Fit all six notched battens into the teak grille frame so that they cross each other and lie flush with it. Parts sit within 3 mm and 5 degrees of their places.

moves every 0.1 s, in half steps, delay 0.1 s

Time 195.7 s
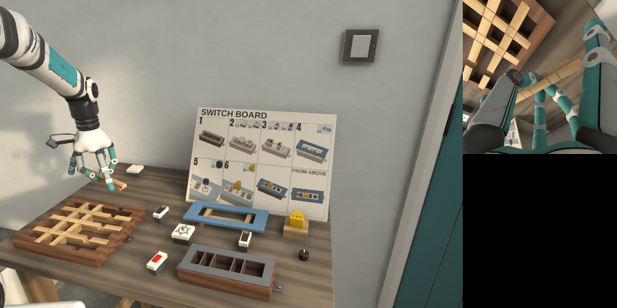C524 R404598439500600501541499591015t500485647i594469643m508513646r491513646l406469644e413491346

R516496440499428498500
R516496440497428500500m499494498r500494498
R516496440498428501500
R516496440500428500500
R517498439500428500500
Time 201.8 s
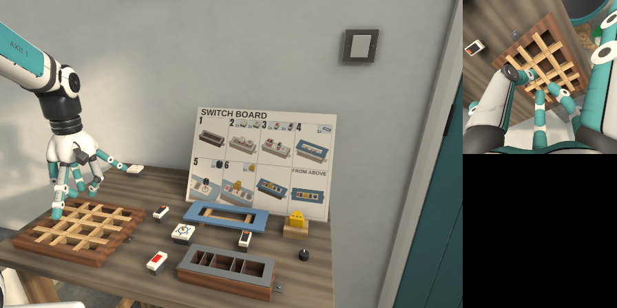C524 R414585399500600500404500528025t500480647i613464629m513517647r488517646l389464631e417481307

R500500500l498499498
Ri502499498
Rl498499498
Ri502499498
R500500500
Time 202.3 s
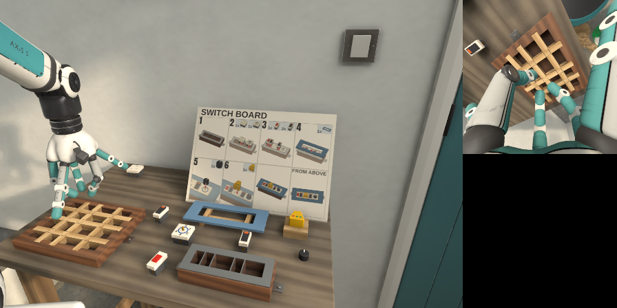C524 R414585400500600500404500528025t500480647i613463629m513516647r488517646l387463629e417481307

hold
hold
hold
hold
hold
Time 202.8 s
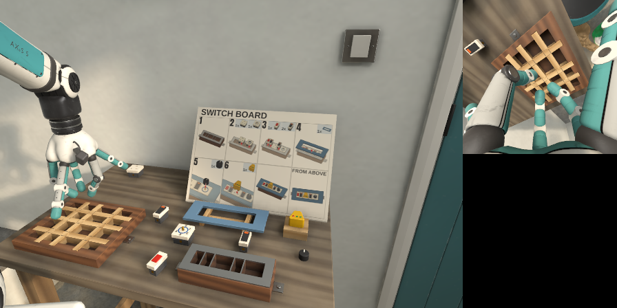C524 R414586400500600500404500528025t500480647i613463629m513516647r488517646l387463629e417481307

hold
hold
hold
hold
hold
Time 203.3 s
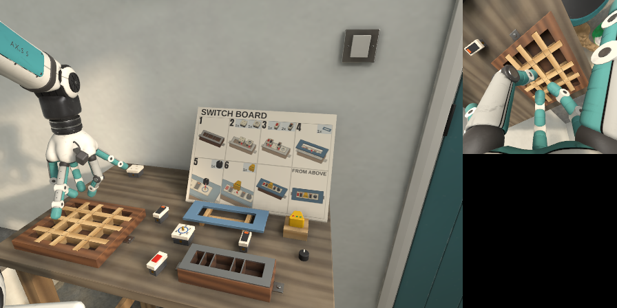C524 R414586400500600500404500528025t500480647i613463629m513516647r488517646l387463629e417481307

done
